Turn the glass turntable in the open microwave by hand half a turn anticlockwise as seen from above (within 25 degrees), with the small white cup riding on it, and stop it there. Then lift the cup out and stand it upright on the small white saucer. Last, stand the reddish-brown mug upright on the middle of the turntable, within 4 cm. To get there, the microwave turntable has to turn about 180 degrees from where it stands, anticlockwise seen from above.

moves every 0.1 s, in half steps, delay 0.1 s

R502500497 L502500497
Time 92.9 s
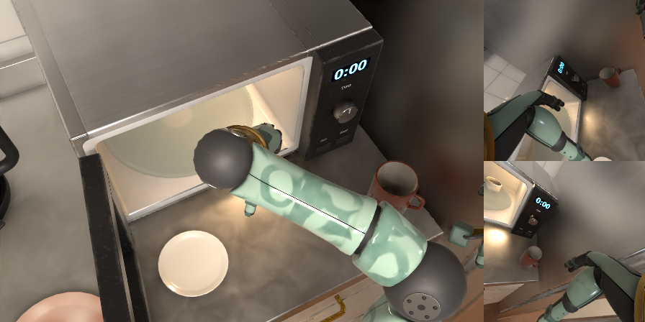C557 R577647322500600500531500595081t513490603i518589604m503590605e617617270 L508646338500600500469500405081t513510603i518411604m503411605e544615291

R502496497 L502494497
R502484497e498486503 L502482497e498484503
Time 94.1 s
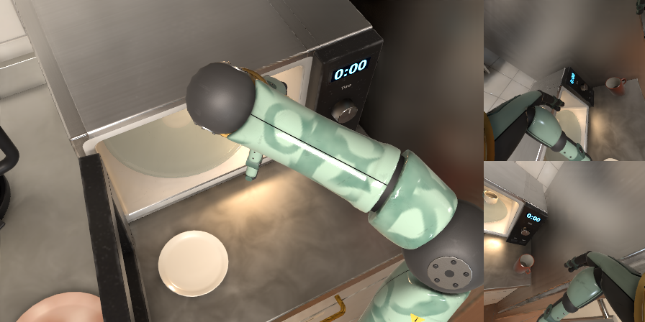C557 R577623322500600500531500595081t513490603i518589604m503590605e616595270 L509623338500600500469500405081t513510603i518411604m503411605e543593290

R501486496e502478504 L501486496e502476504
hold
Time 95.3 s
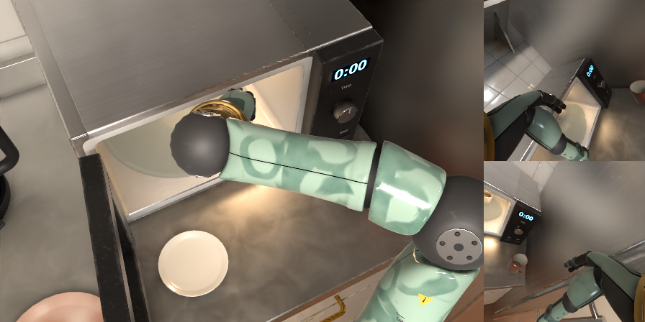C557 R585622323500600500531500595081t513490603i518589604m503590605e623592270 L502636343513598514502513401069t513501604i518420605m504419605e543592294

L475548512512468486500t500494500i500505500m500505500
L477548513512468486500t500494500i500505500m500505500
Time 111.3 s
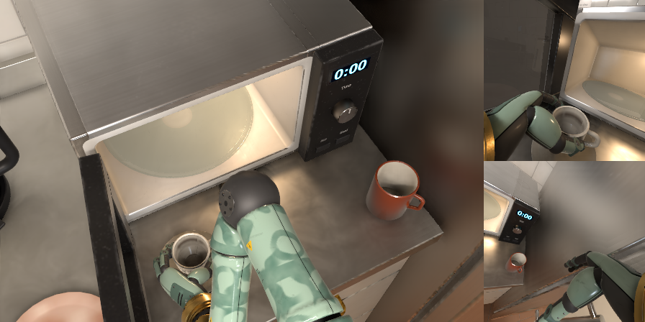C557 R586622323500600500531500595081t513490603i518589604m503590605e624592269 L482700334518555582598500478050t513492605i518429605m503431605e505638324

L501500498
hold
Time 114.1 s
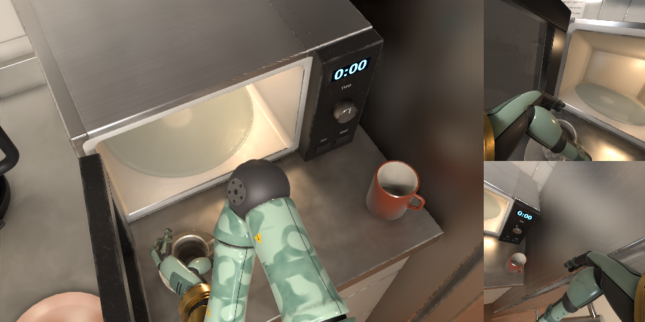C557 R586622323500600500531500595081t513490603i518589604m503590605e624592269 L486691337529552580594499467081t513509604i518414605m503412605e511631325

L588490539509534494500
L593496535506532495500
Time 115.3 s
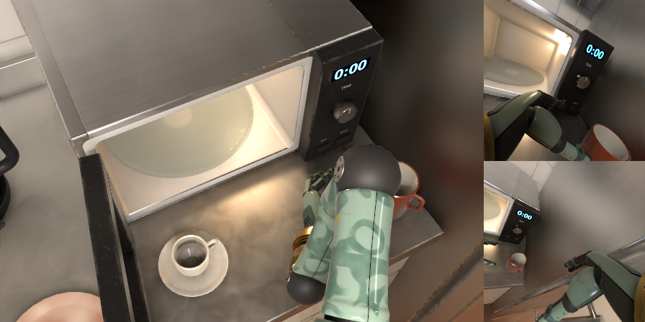C557 R586622323500600500531500595081t513490603i518589604m503590605e624592269 L548690358578535551555499417081t513509604i518414605m503412605e539627326

L542502510504512498500
L520500502
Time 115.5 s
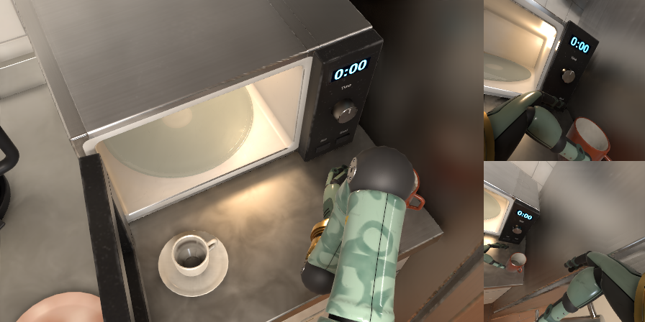C557 R586622323500600500531500595081t513490603i518589604m503590605e624592269 L557691360583533545548500412081t513509604i518414605m503412605e542628325

L506500499500502500500
hold
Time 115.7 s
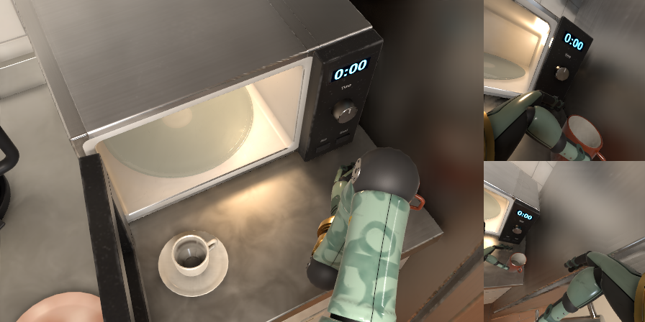C557 R586622323500600500531500595081t513490603i518589604m503590605e624592269 L559691361583533544547500412081t513509604i518414605m503412605e542627325

hold
L512510504
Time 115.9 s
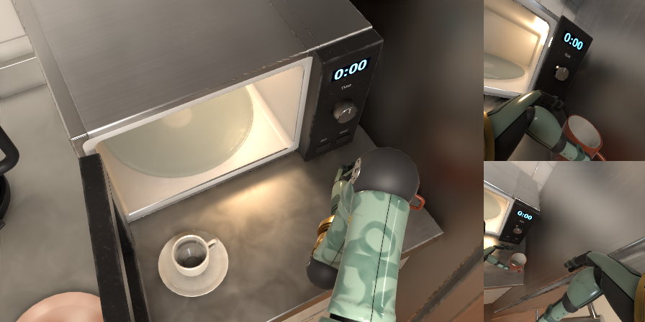C557 R586622323500600500531500595081t513490603i518589604m503590605e624592269 L559691361584533544546500411081t513509604i518414605m503412605e542628325

L526522511
L531528514e523526499
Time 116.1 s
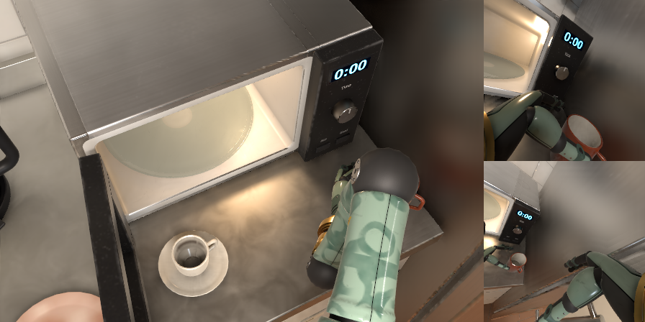C557 R586622323500600500531500595081t513490603i518589604m503590605e624592269 L559692361584533544547500412081t513509604i518414605m503412605e543628325

L531530514e520528499
L526524511
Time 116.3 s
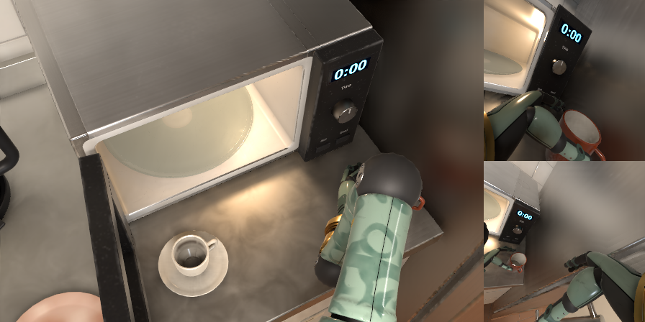C557 R586622323500600500531500595081t513490603i518589604m503590605e624592269 L564696364584533544546500411081t513509604i518414605m503412605e546633325

L520518506t500493501i500503500m500505500
L513512502t500492501i500511500m500512500
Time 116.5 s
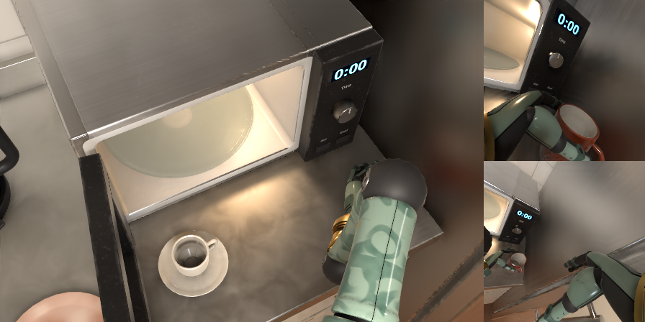C557 R586622323500600500531500595081t513490603i518589604m503590605e624592269 L566698365584533544547500411081t513509604i518414605m503412605e546634325

L506506499i500501500m500512500
Li500495498m500505500
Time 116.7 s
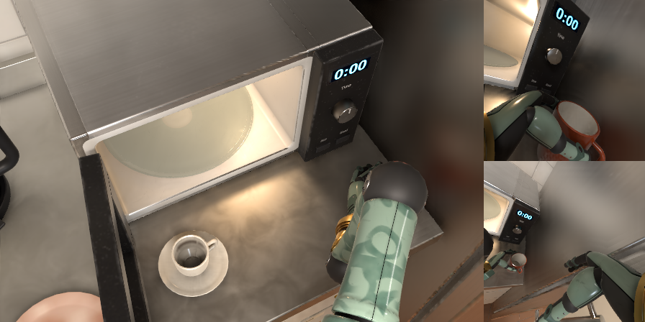C557 R586622323500600500531500595081t513490603i518589604m503590605e624592269 L568700366584533544547500411071t513503605i518420607m503419605e547635325

Lt500495501i500498500
Lt500483501i499510501m500504500
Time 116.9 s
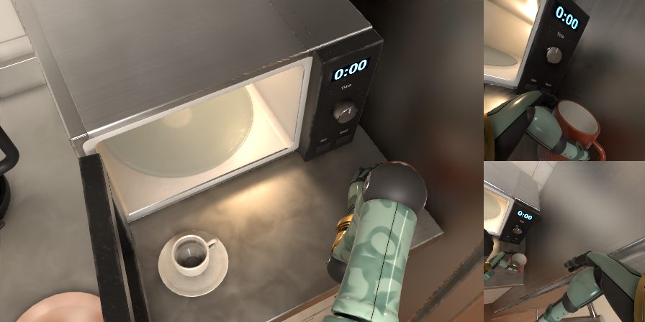C557 R586622323500600500531500595081t513490603i518589604m503590605e624592269 L568700366584533544547500411071t513502604i518417606m503422605e547635325

Lt500472500i499520502m500509500
Lt501470498i499519501m500512499
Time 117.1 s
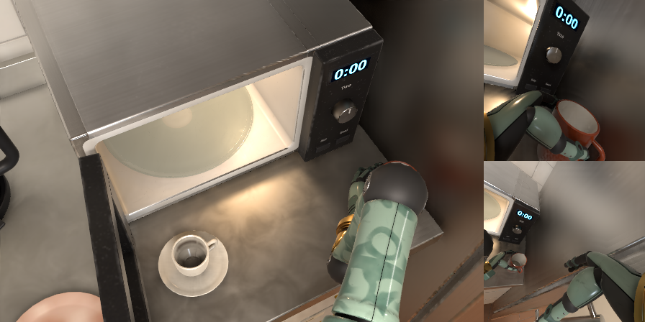C557 R586622323500600500531500595081t513490603i518589604m503590605e624592269 L568700366584533544547500411068t513500605i518419606m503421605e547635325

Lt501470497i500518500m501513499
hold
hold
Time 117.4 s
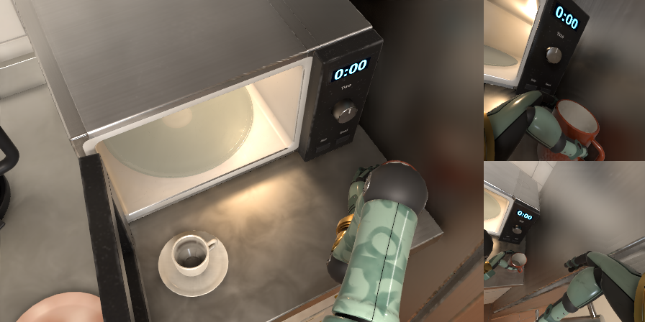C557 R586622323500600500531500595081t513490603i518589604m503590605e624592269 L568700366584533544547500412064t513498605i518422606m504422605e547635325

Lm500513499
hold
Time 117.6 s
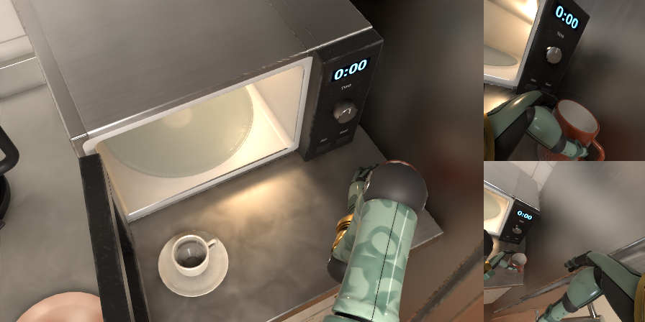C557 R586622323500600500531500595081t513490603i518589604m503590605e624592269 L568700366584533544547500412064t514498605i518422606m504422605e547635325

hold
L499486497
L495476497
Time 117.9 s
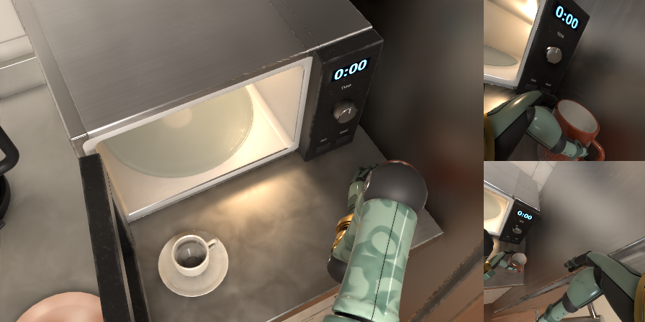C557 R586622323500600500531500595081t513490603i518589604m503590605e624592269 L568700366584533544547500412064t513498605i518422606m503422605e547634325

L482474498500494500500
L468476497500488500500
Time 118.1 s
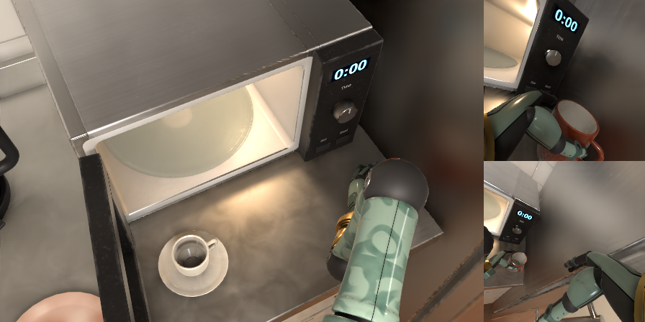C557 R586622323500600500531500595081t513490603i518589604m503590605e624592269 L567698366584533544547500412064t512498605i518422606m503422605e547633325

L466480496502490501500
L473488496502492501500
